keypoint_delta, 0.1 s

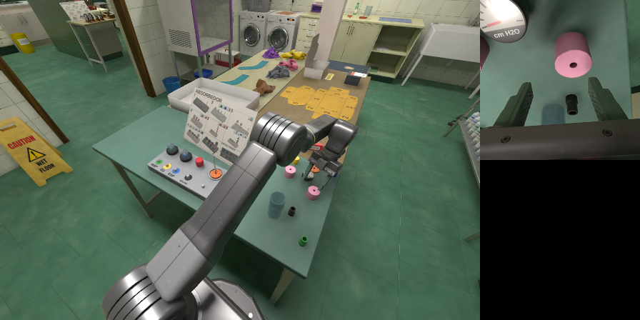R 295 616 486, -32 91 -26, 64 1 -77, 65. Base. Head -52 45. Camera 696, 0 71 71, 100 0 0

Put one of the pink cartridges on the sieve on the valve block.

R515511489501500501501499501 B500500500
